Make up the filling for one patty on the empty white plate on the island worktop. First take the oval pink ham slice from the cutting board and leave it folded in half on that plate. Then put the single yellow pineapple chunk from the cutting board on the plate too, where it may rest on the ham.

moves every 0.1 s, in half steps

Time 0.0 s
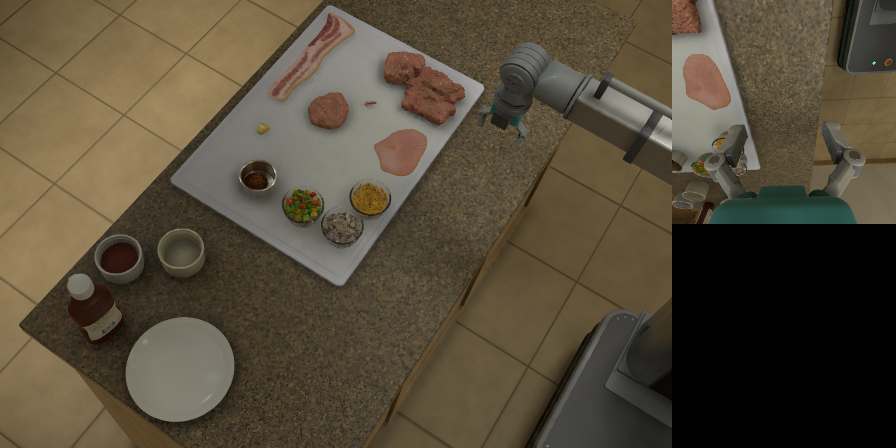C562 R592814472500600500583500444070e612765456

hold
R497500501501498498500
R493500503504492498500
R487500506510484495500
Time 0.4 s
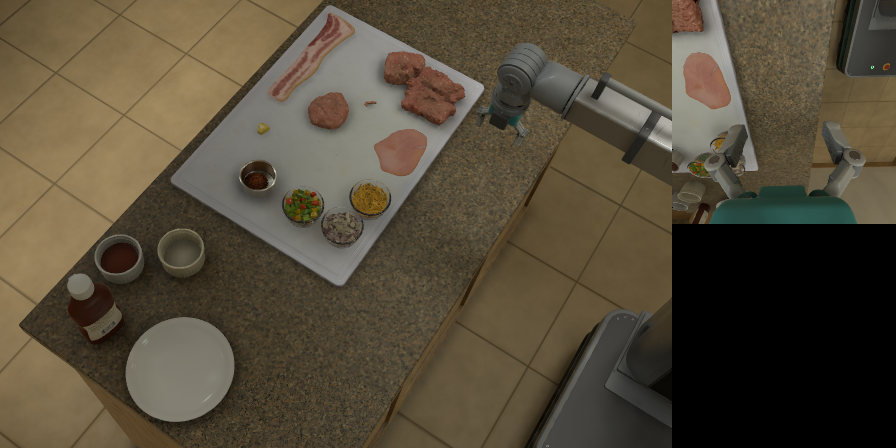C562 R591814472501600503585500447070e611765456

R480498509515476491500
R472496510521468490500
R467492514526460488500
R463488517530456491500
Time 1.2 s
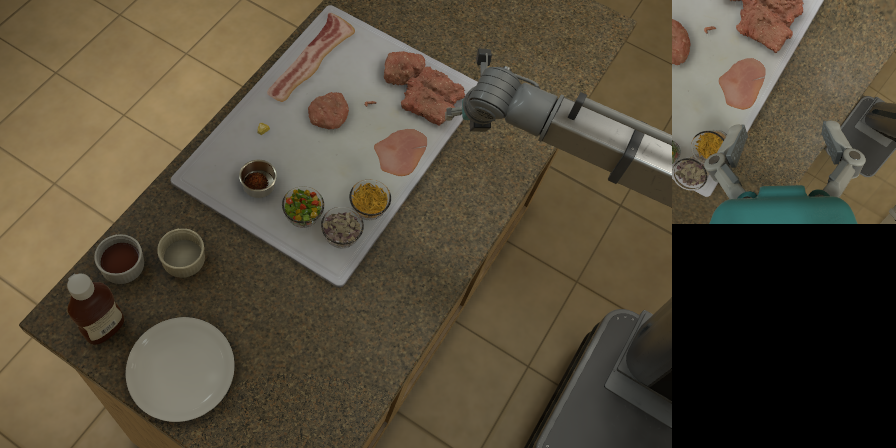C562 R577809478497590544600500505070e600765445

R460472517533456504500
R460470515533454507500
R460466515532454509500
R460464515532454513500
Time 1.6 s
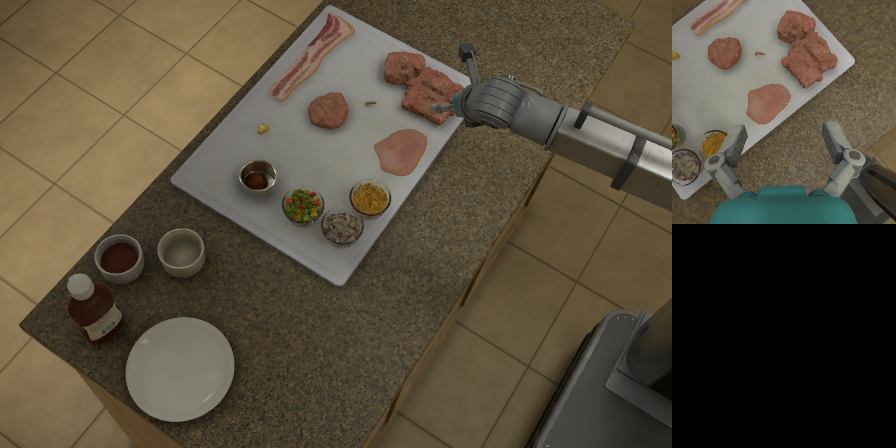C562 R568803482475576560592500538070e601765440

R460462515530454517500
R460458515529454518500
R460458515528456520500
R463460514523460520500
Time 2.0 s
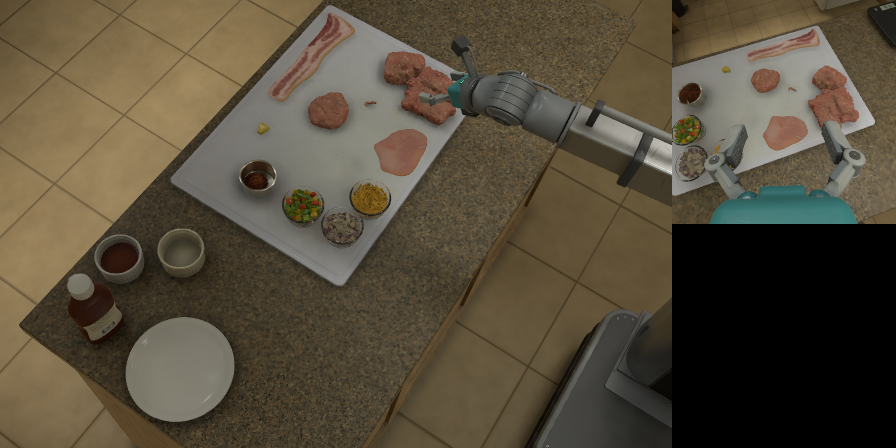C562 R559794485446558561575500567070e606765442

R467462510517464518500
R477470506512474515500
R485478505510482511500
R492490502506490506500
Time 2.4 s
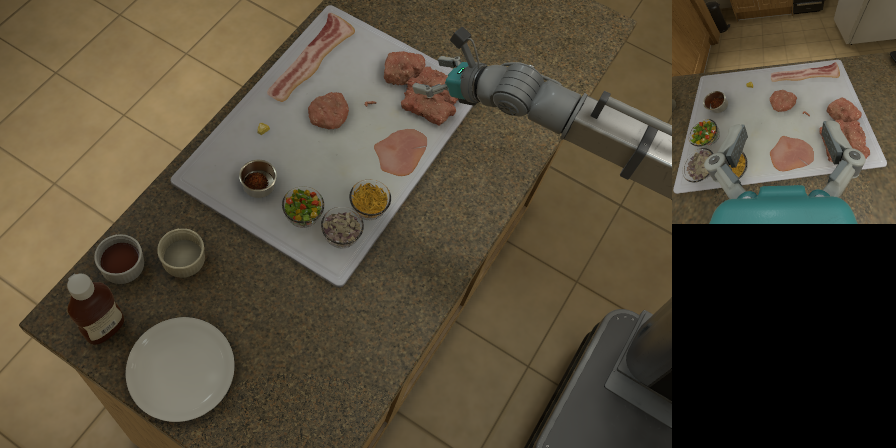C562 R554788486431548554562500579070e609765446

R497496501
hold
R500500500
hold
R500502500
R500510500e502512501
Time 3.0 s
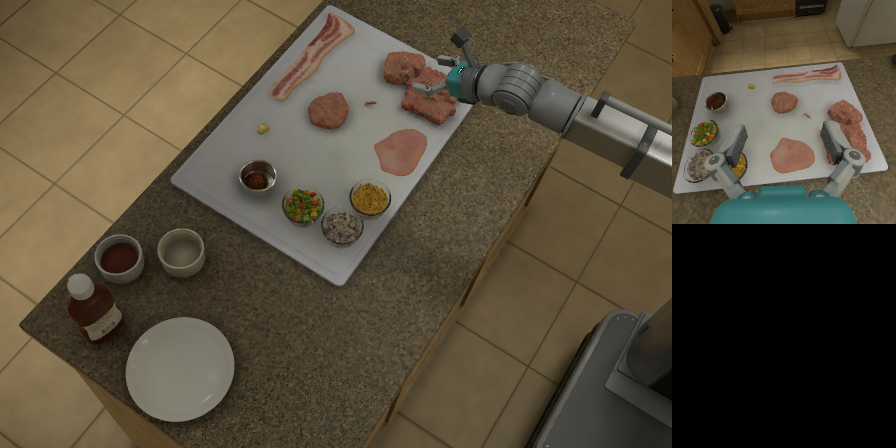C562 R554789486430547554561500579070e609765446

R500520500e502520501
R500528500e500530500
R500536500e500536500
R500546500e499542502
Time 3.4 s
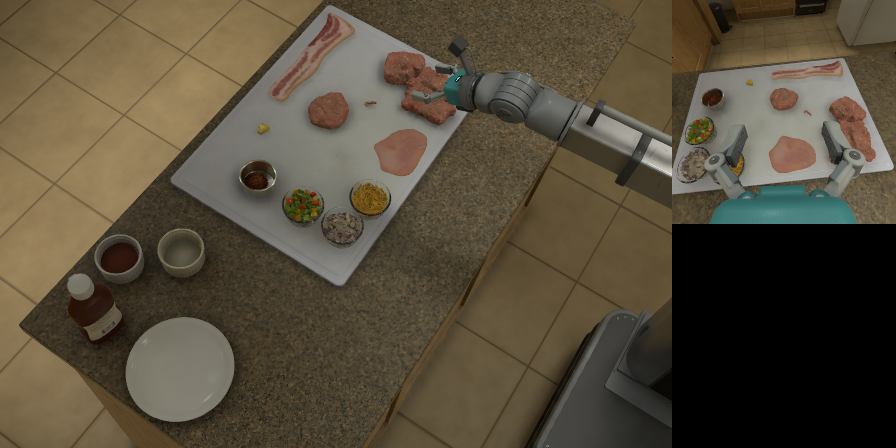C562 R554795486430547554561500579070e609771446

R500554500e499544502
R500554500e499544502
R500552500e499544502
R500552500e499544502
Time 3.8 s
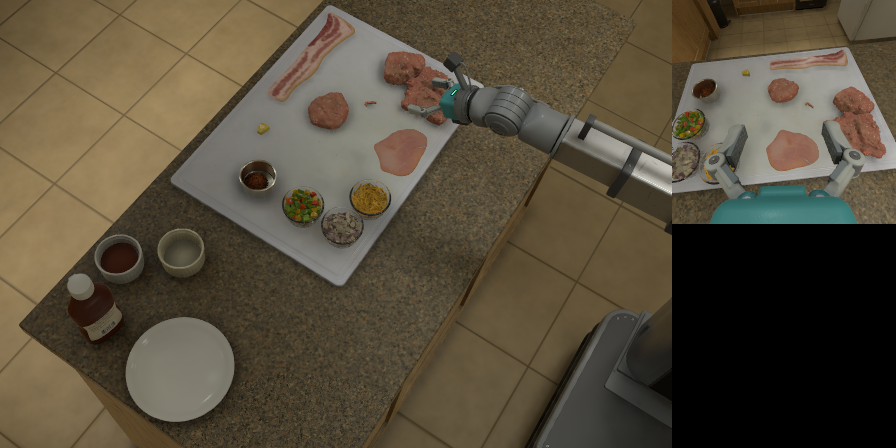C562 R554806486431548554561500579070e609781447

R500550500e500544500
R500552500502500504500e500544500
R501552498e500544500
R500552500e500544500
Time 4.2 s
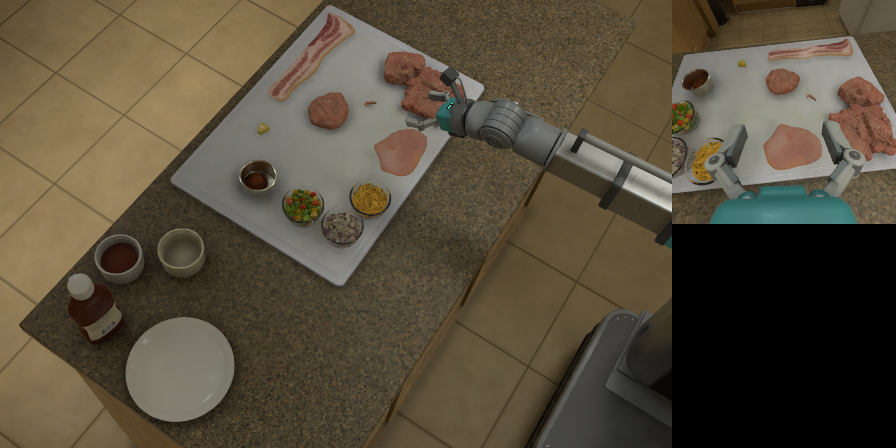C562 R554816486431549553561500579070e609791447

R500550500e500544500
R500550500e500544500
R500550500e500544500
R500550500e500544500
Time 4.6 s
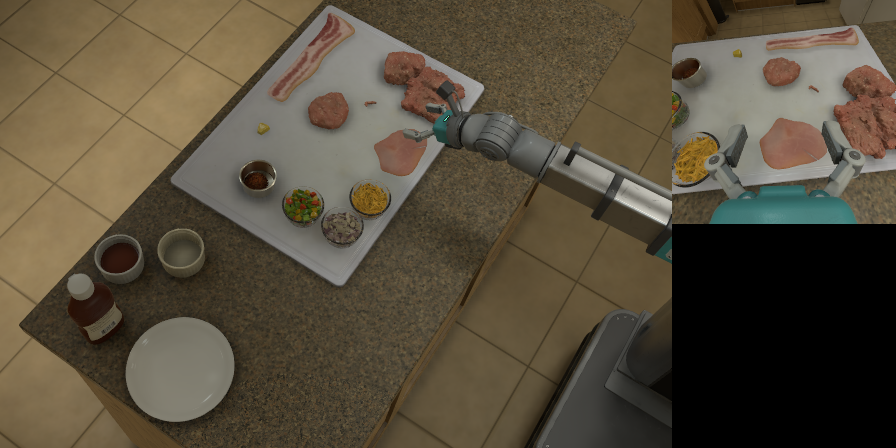C562 R554826486431548554561500579070e609801447

R500552500e499544502
R500550500e500544500
R500550500e500544500
R500550500e500544500
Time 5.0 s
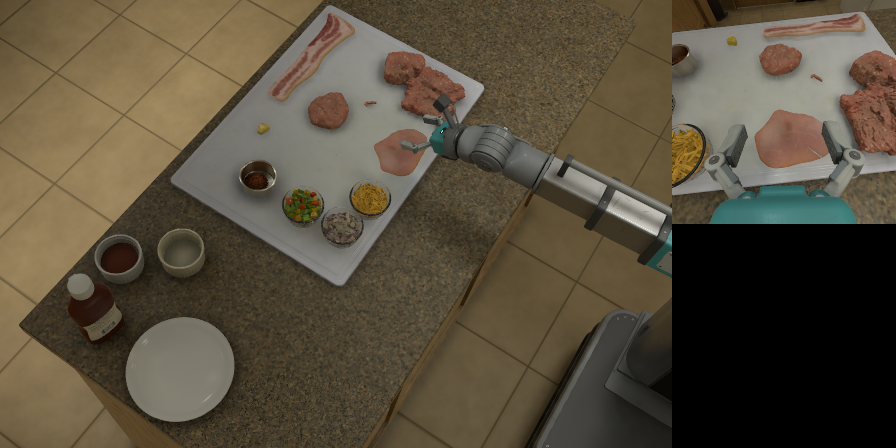C562 R554836486431548554561500579070e609811447

R500552500e500544500
R498550499e500544500
R499550497e500544500
R501548498e500544500
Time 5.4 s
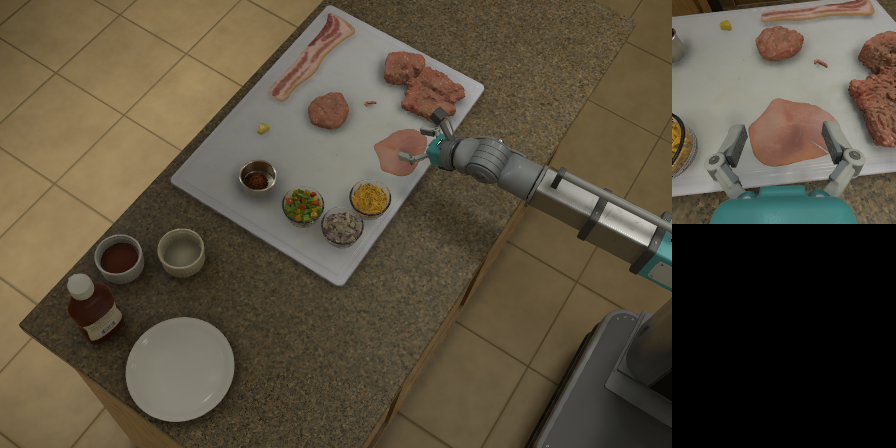C562 R554846486431548554561500579070e609821447

R500542500e503544499
R500532500e503536499
R500520500e500522500
hold
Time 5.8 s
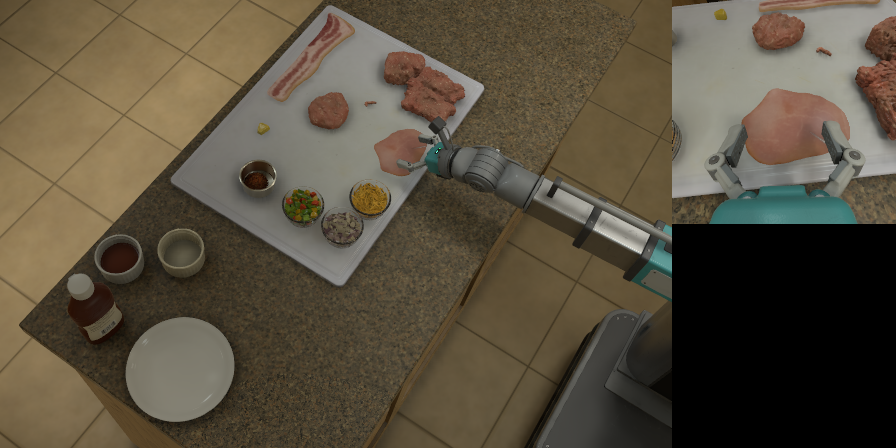C562 R554852486430547554561500579070e610829446

hold
hold
hold
R498502503498500499470
R497506508498500496500
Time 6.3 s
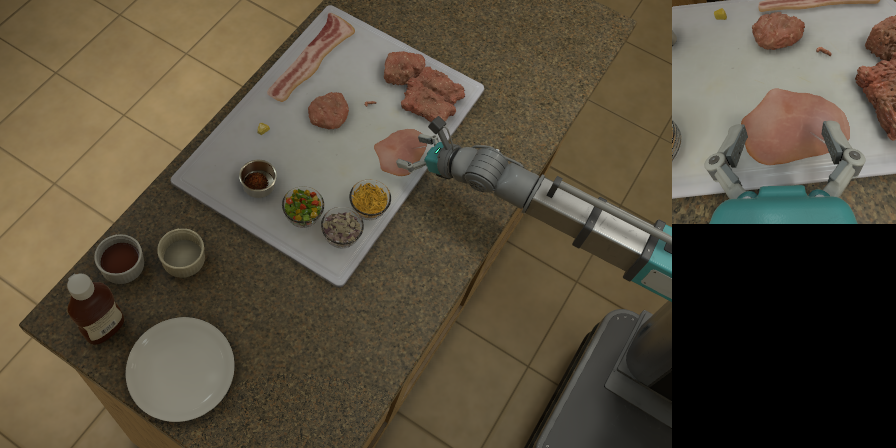C562 R554852487430547554561500579070e609829447

R495512516495500492500
R493518522492502490500
R491524521489502488500
R492526516488500485500
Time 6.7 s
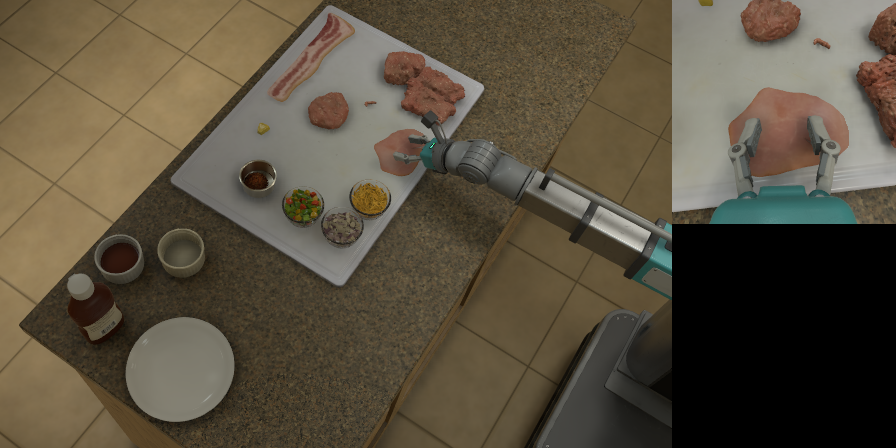C562 R553856491434555552562500579041e606829451

R495520508491500487500
R496514502494500491500
R498506499
R498504499498500499490
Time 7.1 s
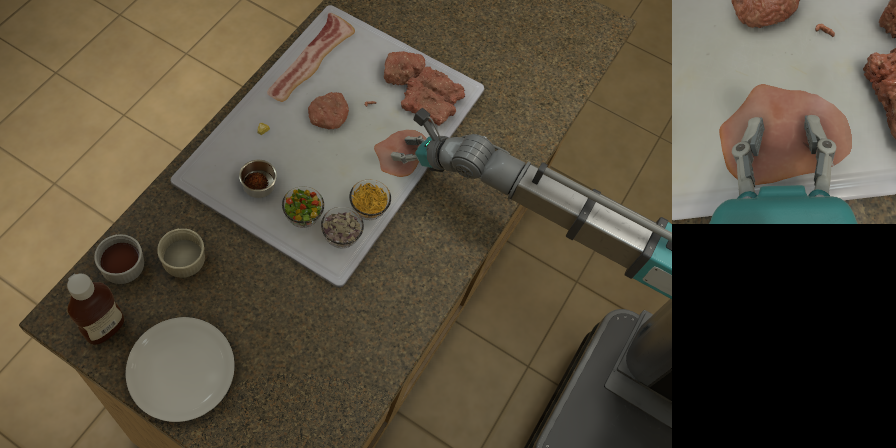C562 R552858492438561549562500579040e603829454

R500504500498500499490
R500504500498500499490
R498504499498500499490
R498504499498502499490
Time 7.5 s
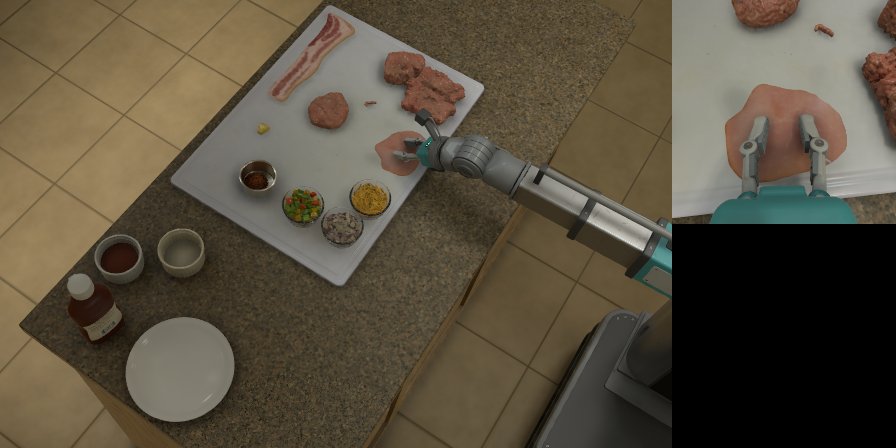C562 R552858492437560549562500579029e604829454

R497504501498500499490
R497504501498500499490
R496504502498500499490
R496506500498500499492
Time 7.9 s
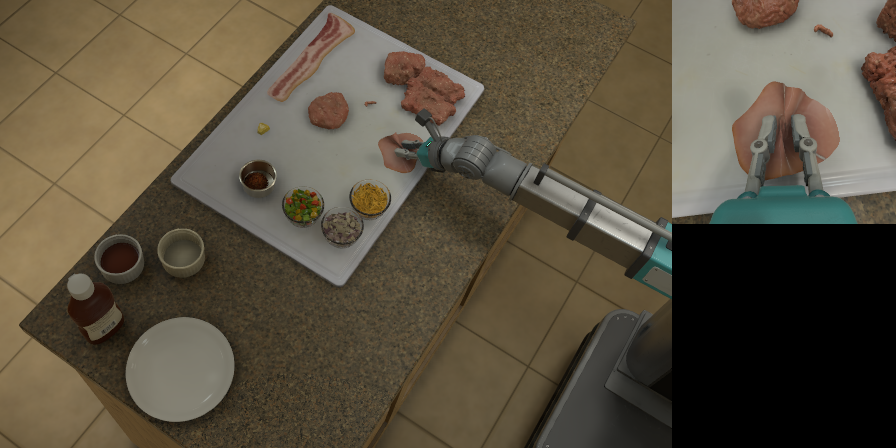C562 R552858491437560550562500579012e604829453

R497506501498500499494
hold
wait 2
R497504501
R497498501e497494501
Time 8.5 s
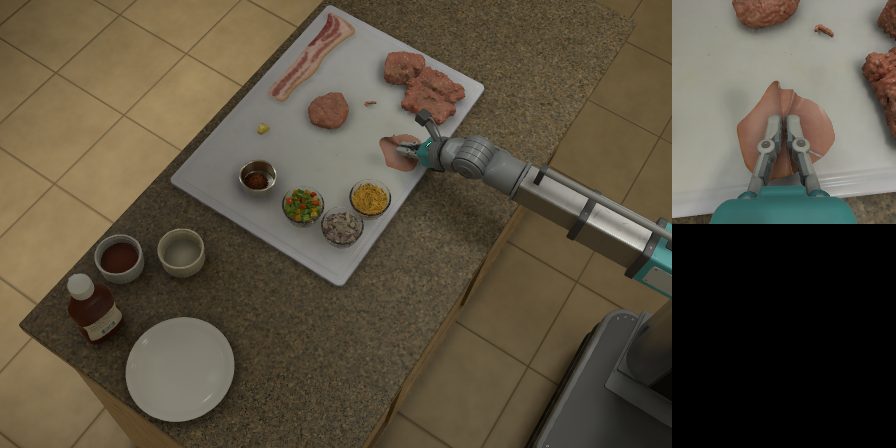C562 R552858491437560550562500579004e604829453

R497486501e497480501
R497468501e497466501
R500450500e501458498
R500442500e504454498
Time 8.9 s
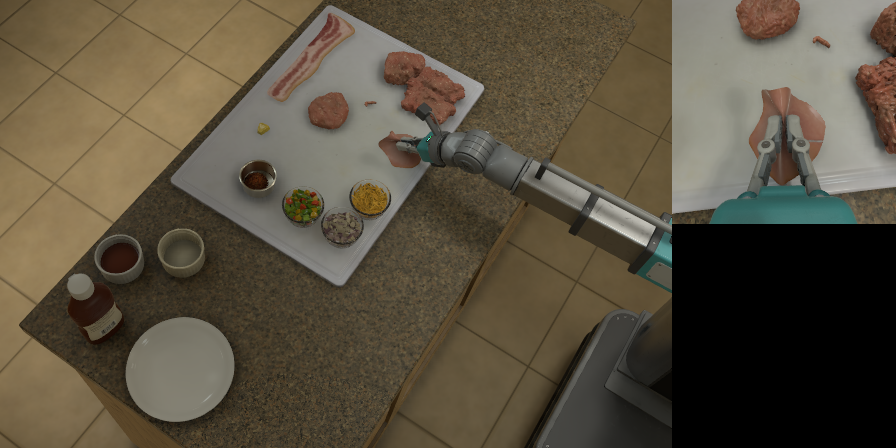C562 R552852492437560549562500578004e604823453

R500442500e504454498
R501446498e501456498
R500450500e500456500
R500450500e500456500
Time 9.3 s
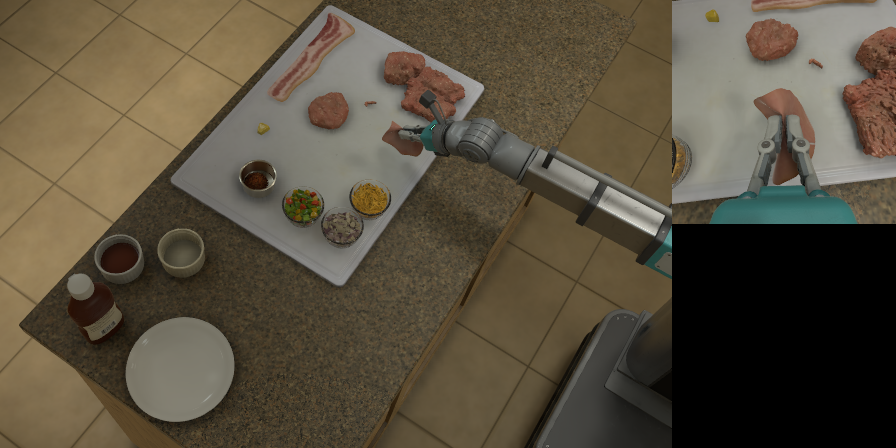C562 R552842492437559550562500579004e604813453

R500450500e500456500
R500452500e500456500
R500462500e496456502
R500478500e497474501
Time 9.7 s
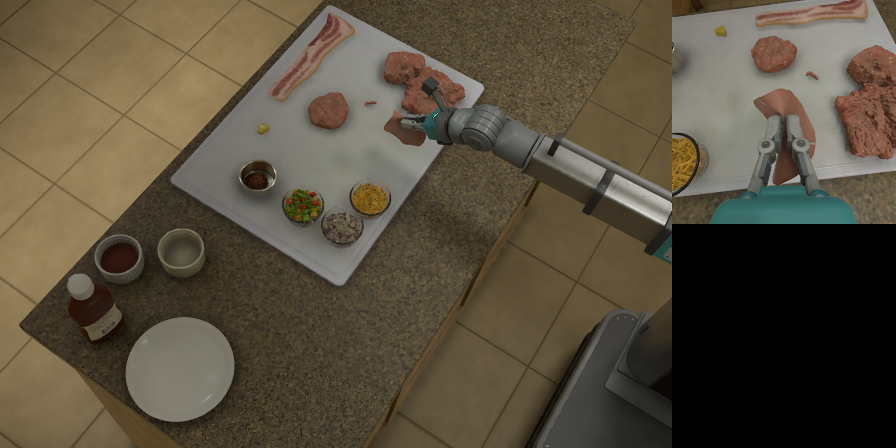C562 R552832492437560549562500578004e604803453

hold
hold
hold
hold
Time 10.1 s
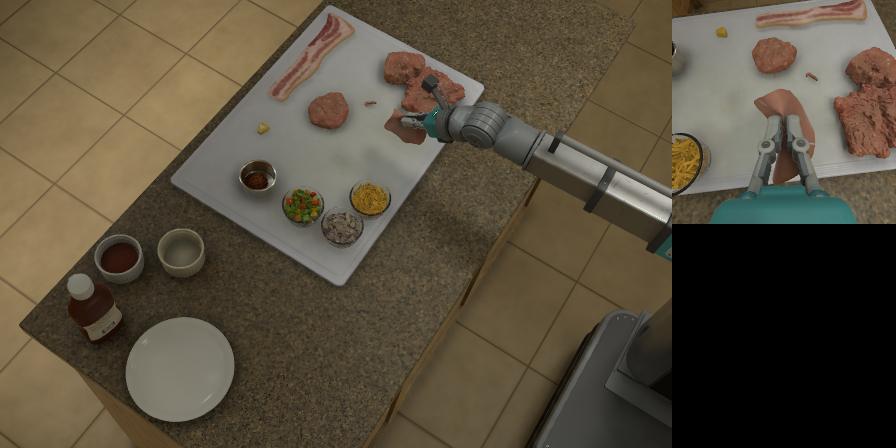C562 R552832492437561549562500578004e603802453

R490500489499500502500
R479498474496500502500
R463498455494498506500
R449496439493498507500
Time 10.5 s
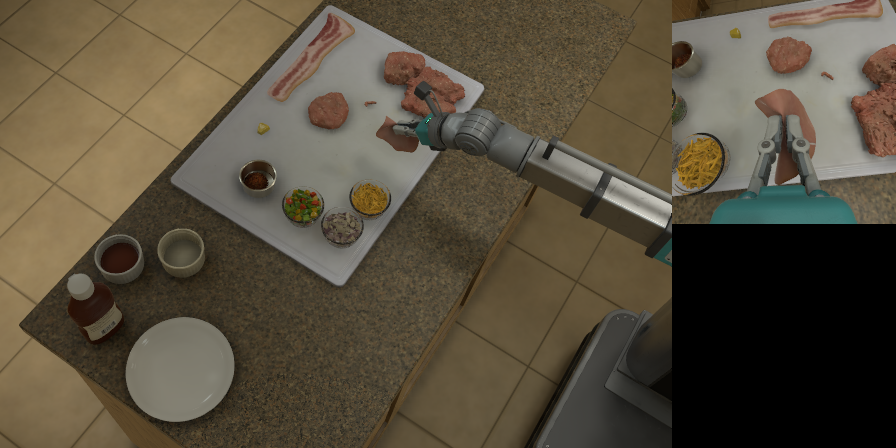C562 R546831485435560547561504579004e600802450

R437496424492498509500
R430496417491498511500
R431496415489498510500
R431496415489498510500
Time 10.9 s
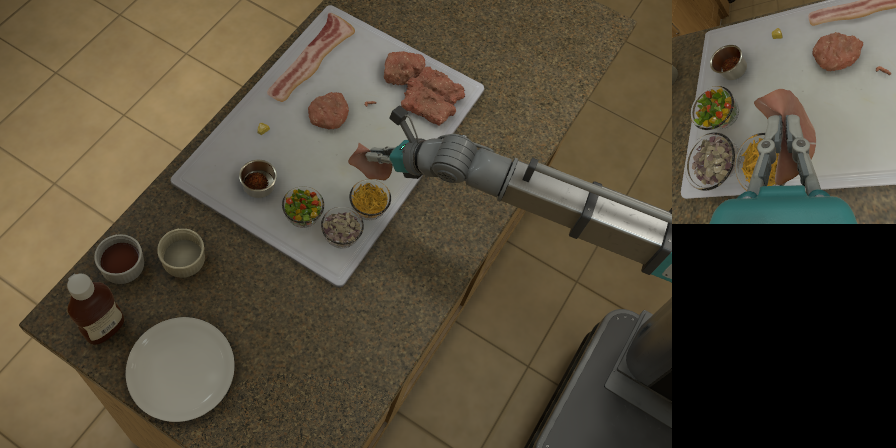C562 R531830467431559542560514579004e589802437

R429496414488496511500
R429496414488496511500
R429496414489496510500
R428496416487496509500
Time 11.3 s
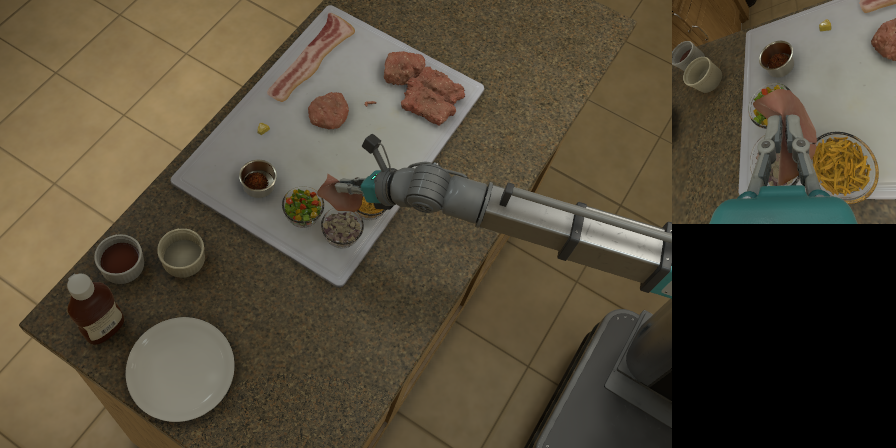C562 R516830448426557535556525579004e578802424

R430496417487496509500
R429496414487498509500
R430494412487496509500
R429494414486496507500
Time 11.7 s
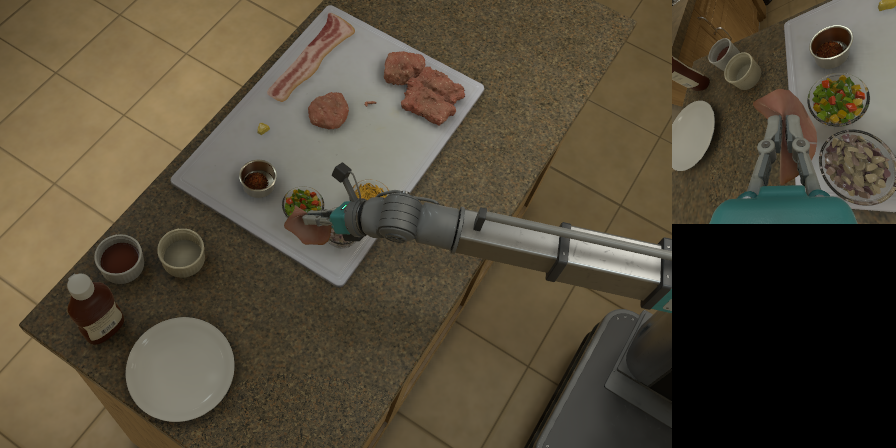C562 R501829430421555528553536577004e565802411

R430496417486496507500
R429496414486496507500
R429496414486496507500
R429494414486496507500
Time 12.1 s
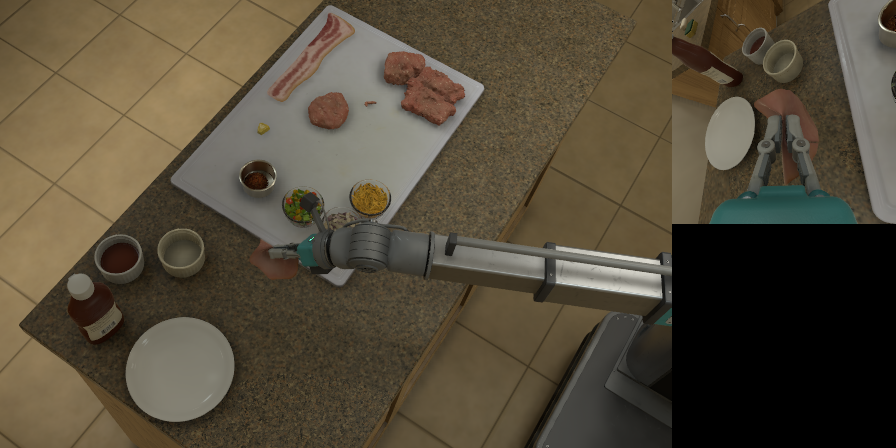C562 R485828411418553520549547574004e552802399

R429494414487496506500
R429494414485496505500
R430494417485496505500
R429496414484496506500
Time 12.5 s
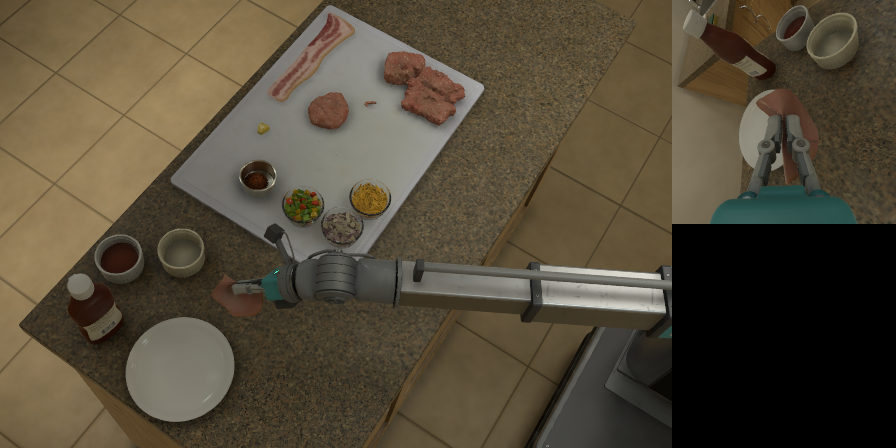C562 R470827393415552513545556569004e538802386

R431496415484496506500
R431496415485496505500
R429494414485494505500
R431494415486494503500
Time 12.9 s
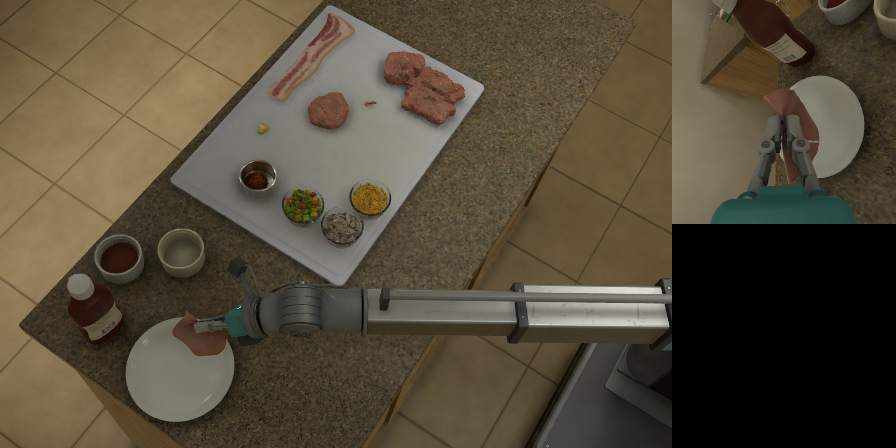C562 R454826374413549504540566564004e524802373

R437496421486496503500
R445496431486496503500
R457496449490496501500
R473496468494498501500
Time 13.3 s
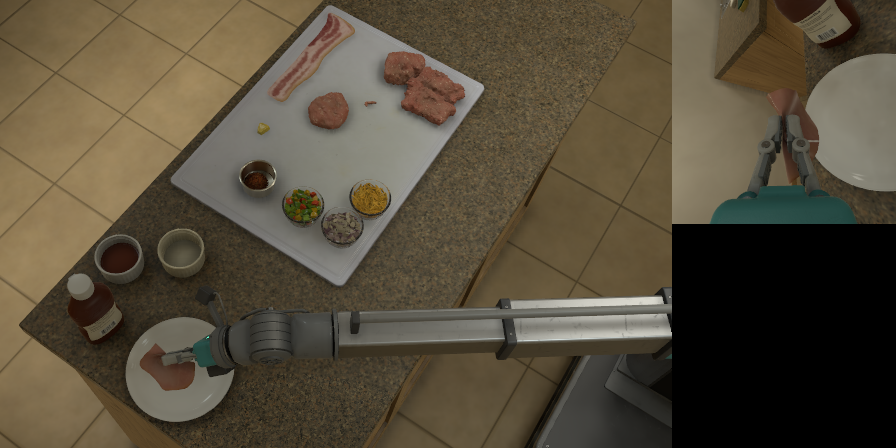C562 R443826361413548498538571559004e512802363

R488496485497500501500
hold
hold
hold
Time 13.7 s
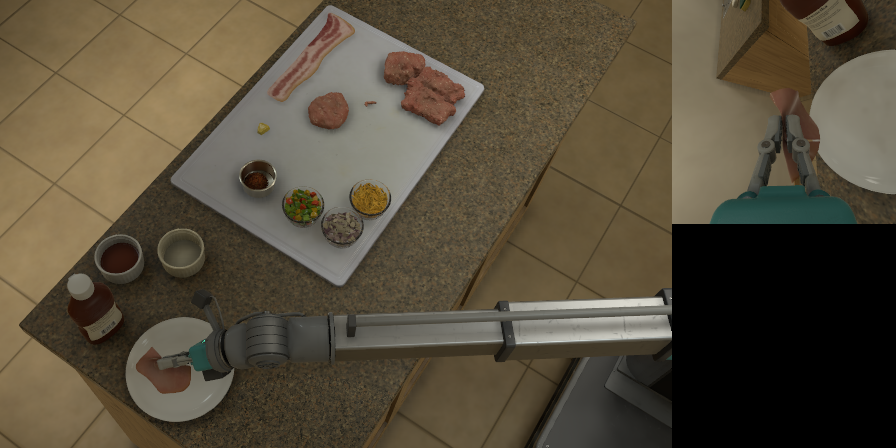C562 R442826359412548498538572559004e510802361

hold
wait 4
R500502500
R500514500e499514502
R500532500e500532500
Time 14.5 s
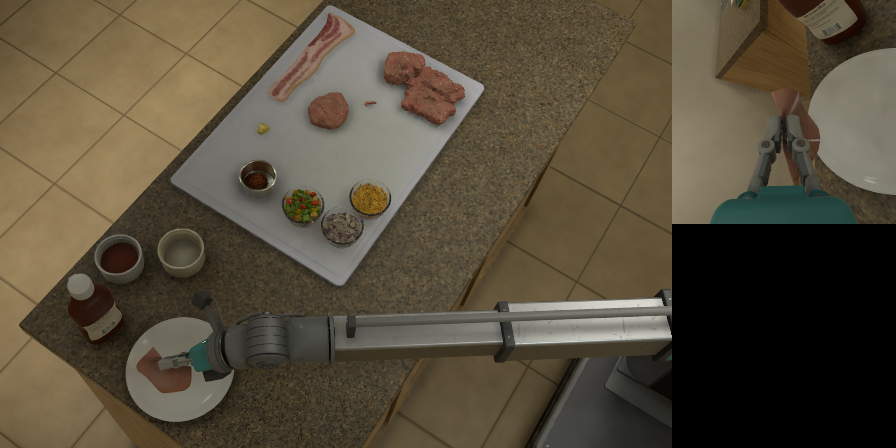C562 R442828360413548498538572559004e510803361

R500548500e499544502
R500556500e497546501
R500556500e497544501
R500554500e497544501
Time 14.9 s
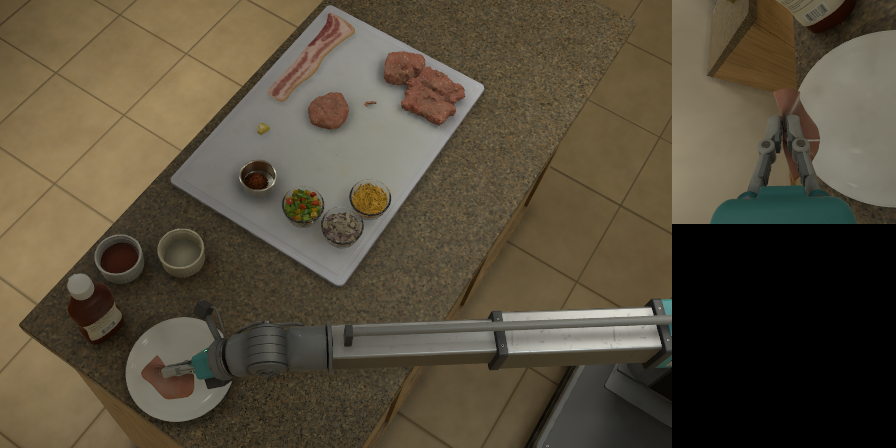C562 R442839360413550498539571559004e510813361

R500550500e500544500
R500548500e500544500
R500542500e502544501
R502528501e504534500
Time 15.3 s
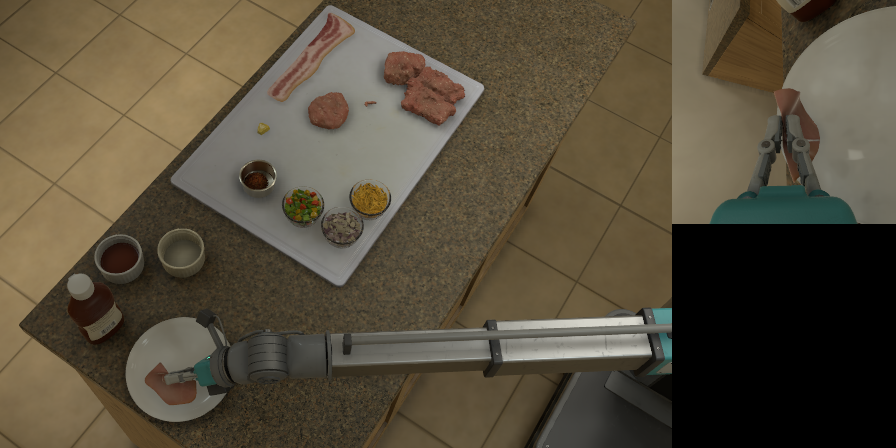C562 R442848360413549498538571559004e510823361

hold
hold
R500498500
hold
hold
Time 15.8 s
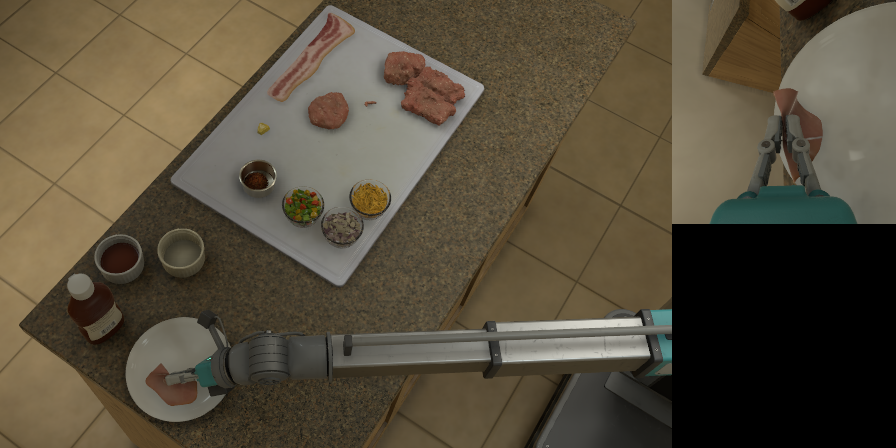C562 R442848360413548498538572559004e510825361

R500502504498500499500
R499506513499500497500
R499512523500500493500
R499516531500500488500
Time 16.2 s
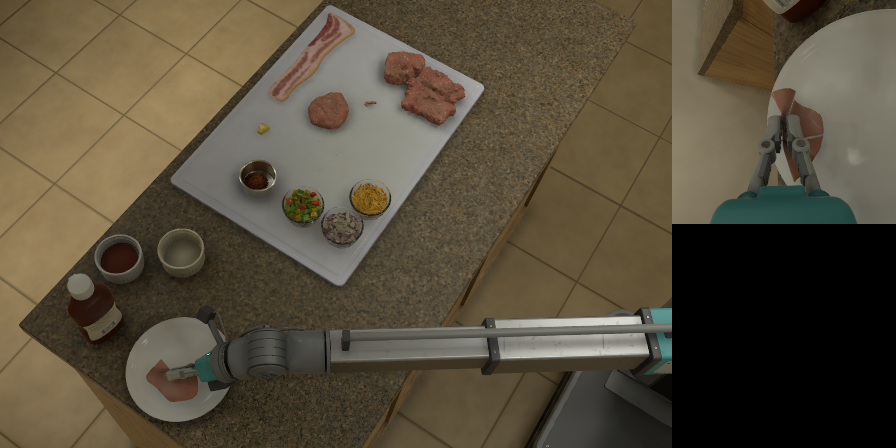C562 R442850363414552497541570558004e510825364

R502518534500500486500
R506522535501500484500
R508522531502500482500
R509520530501500484500
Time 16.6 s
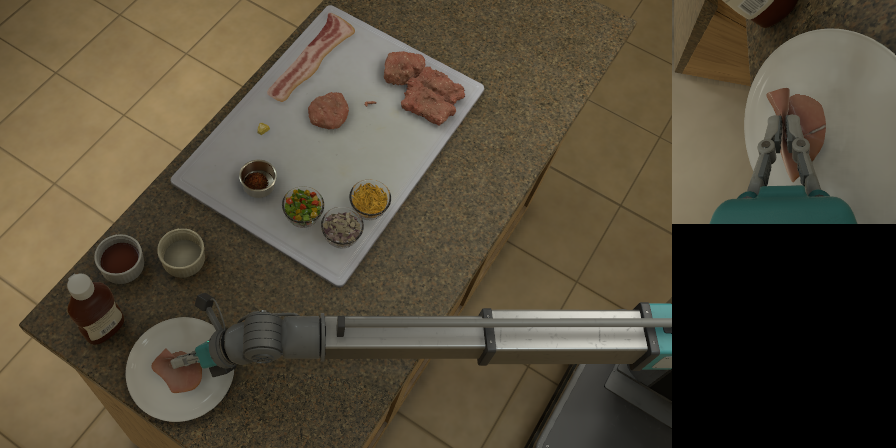C562 R444855370421561498548565559004e508825370

R508514524500500488500
R506508516500500493512
R503504507500500496500
hold
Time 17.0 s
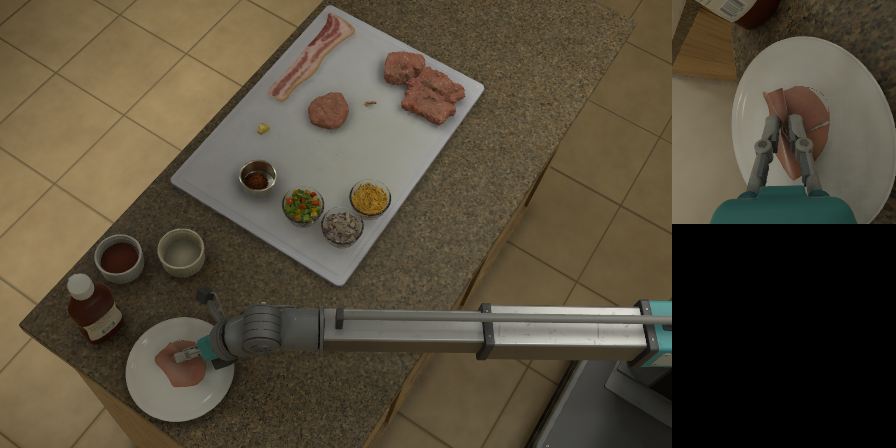C562 R445857373424565498551562559012e507825373

hold
hold
R503500507
R506498516
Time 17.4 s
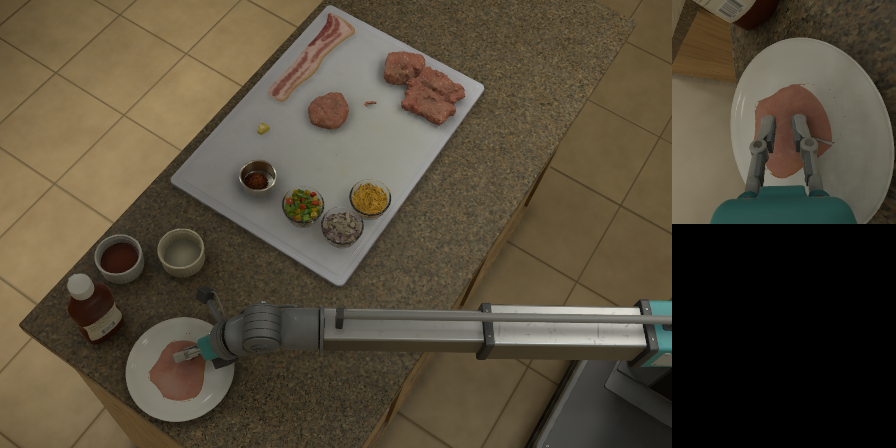C562 R445857374424565498551562559016e507825374

R511494531500500504500
R515486540499500509500
R516476541498500518500
R515466536499500523500
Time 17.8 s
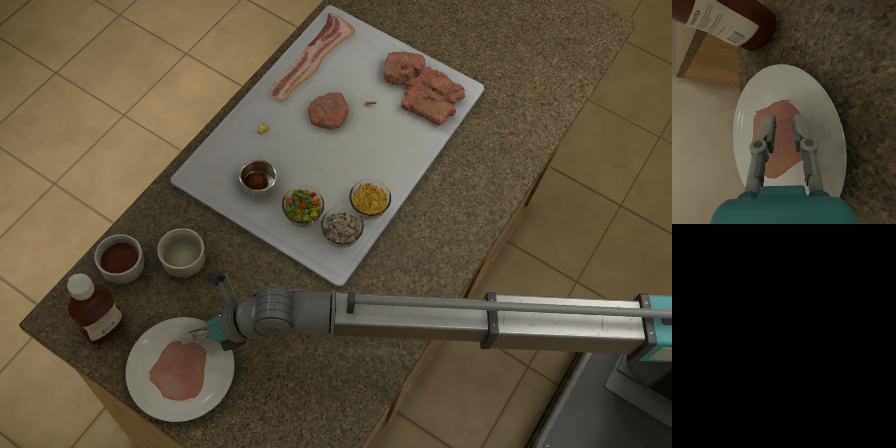C562 R448853382418557497545567559016e512825381

R511470524500500522500
R506478513500500514500
R501488506
hold
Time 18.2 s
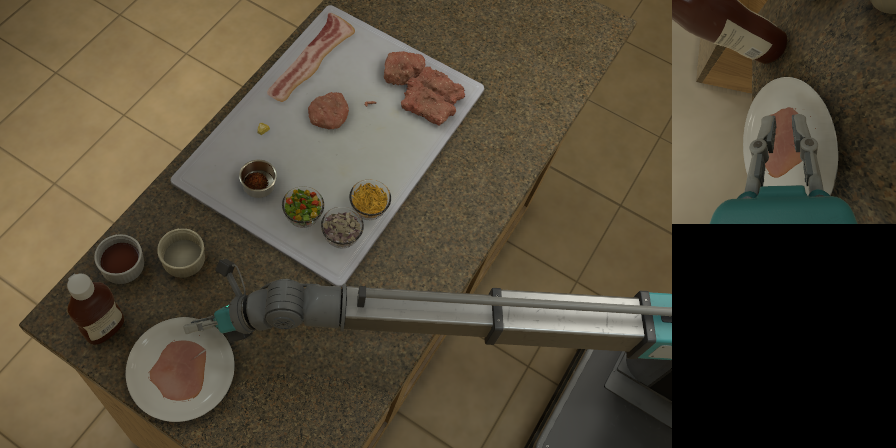C562 R449849385414550497539571559016e516825384

hold
hold
R500494500
R500482500e502484501
R502466501e502468501
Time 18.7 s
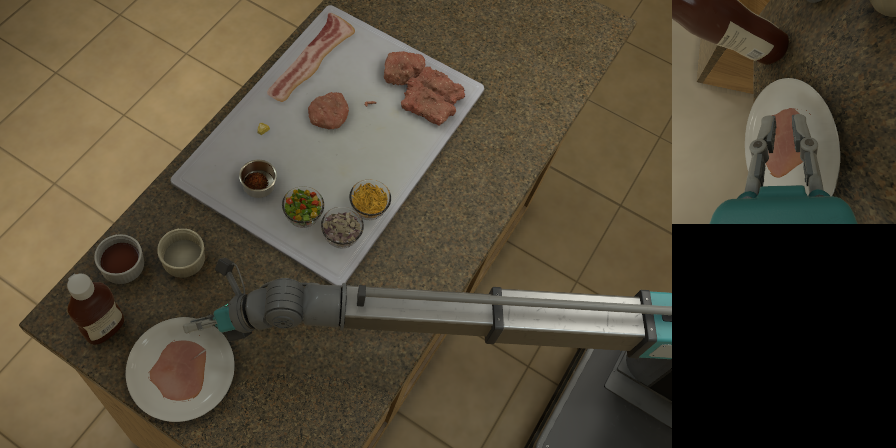C562 R449848385414550497539571559016e516823384

R502454501e502458501
R500456500e500458500
R500468500e500470500
hold
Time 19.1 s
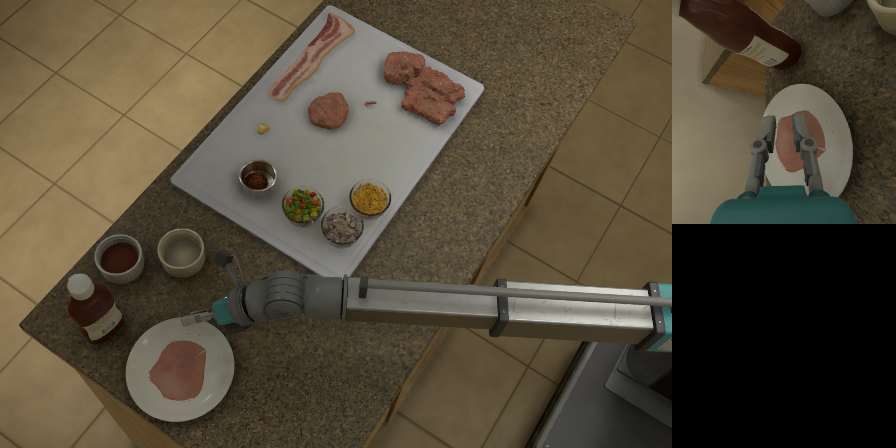C562 R449839385414550497539571559016e516814384

hold
hold
hold
R500498500500500500540
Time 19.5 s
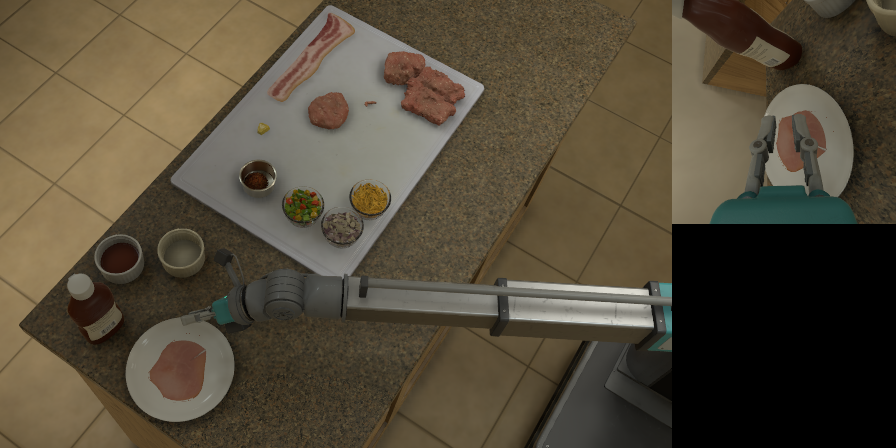C562 R449839385414550497539571559016e517814384

R499498497503498502540
R499498494508498503540
R498500489514494500540
R497500486521492501540
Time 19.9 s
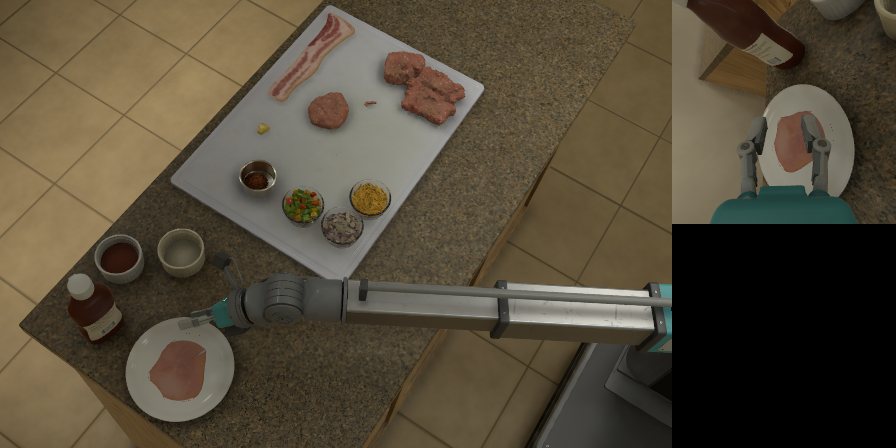C562 R449839383413550499537566565038e516814382

R495500482526490500536
R495500478531488501500
R496500476532488502500
R497498479531488501500
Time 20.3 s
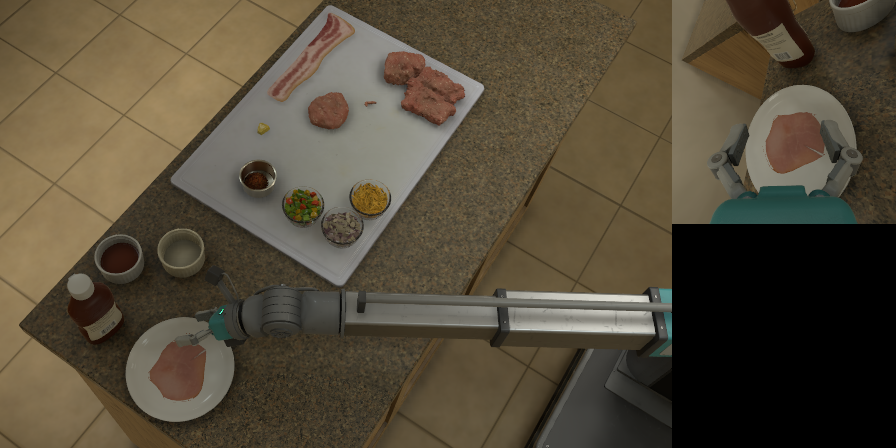C562 R448839379413549502530550581070e516815377

R496498481531488501500
R494498480532488499500
R496498476532488499500
R496498476532488499500
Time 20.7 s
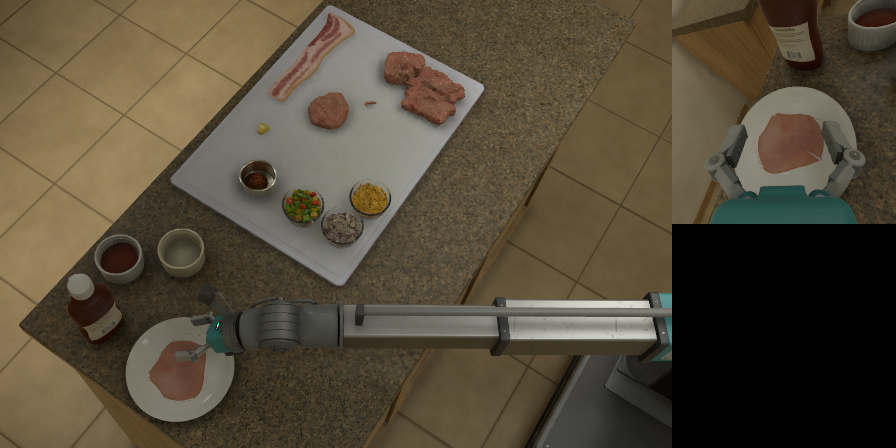C562 R447839375413549506523531592070e515815371

R495498478532488499500
R494498480530488498500
R496498481528490497500
R498498484524490496500
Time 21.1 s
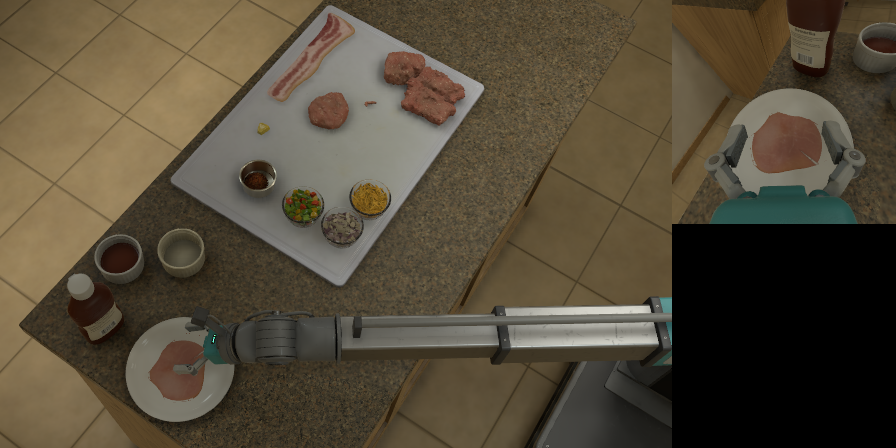C562 R446838370413548510515507599070e514815366

R498498489517494499500
R499500494510496499500
hold
R500500500
hold
